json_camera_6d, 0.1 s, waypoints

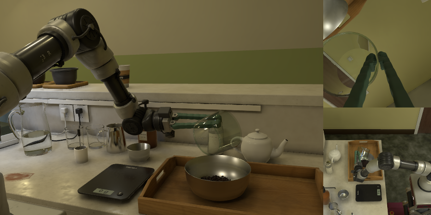R 161 41 872, 95 0 -32, 25 -63 74, 3. Camera 429, -5 -98 -21
{"arm": {"position": [0.161, 0.041, 0.872], "rotation": [0.205, 0.777, 0.596, 0.246, -0.630, 0.737], "gripper": 0.003}}

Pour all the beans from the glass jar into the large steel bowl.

{"arm": {"position": [0.156, 0.037, 0.878], "rotation": [0.184, 0.737, 0.651, 0.278, -0.674, 0.685], "gripper": 0.000}}
